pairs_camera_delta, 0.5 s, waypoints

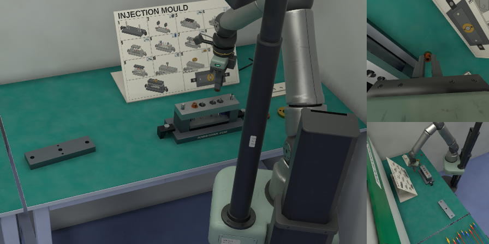R 117 -126 1972, -7 79 61, 31 -57 76, 13. Base. Camera 1173, 7 -79 -61

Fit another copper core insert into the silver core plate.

position x=-36 y=+11 z=-117 rotation rx=-0.2 ry=-0.8 rz=-0.7 grip=-13 | base forward=+0 left=+0 turn_left=+0.0
